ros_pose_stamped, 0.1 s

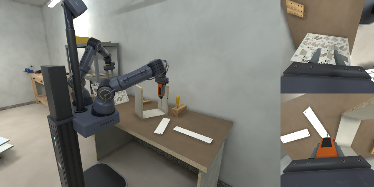R 536 -304 284, 0 0 -100, 20 98 0, 42. L 495 330 358, 13 3 -99, -99 9 -13, 45. Base. Camera -453 -938 597, 72 64 -27, 66 -75 -1
right_pose: {position: {x: 0.5357, y: -0.3041, z: 0.2837}, orientation: {x: -0.100, y: -0.995, z: 0.002, w: 0.001}}
right_gripper: {position: 0.0418}
left_pose: {position: {x: 0.4947, y: 0.3303, z: 0.3584}, orientation: {x: -0.673, y: 0.736, z: -0.033, w: 0.061}}
left_gripper: {position: 0.0448}
base: {forward: 0.0000, left: 0.0000, turn_left: 0.000}

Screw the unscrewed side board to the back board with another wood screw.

right_pose: {position: {x: 0.5369, y: -0.3048, z: 0.2838}, orientation: {x: -0.100, y: -0.995, z: 0.001, w: 0.002}}
right_gripper: {position: 0.0318}
left_pose: {position: {x: 0.4961, y: 0.3296, z: 0.3580}, orientation: {x: -0.673, y: 0.736, z: -0.032, w: 0.061}}
base: {forward: 0.0439, left: -0.0113, turn_left: -0.096}
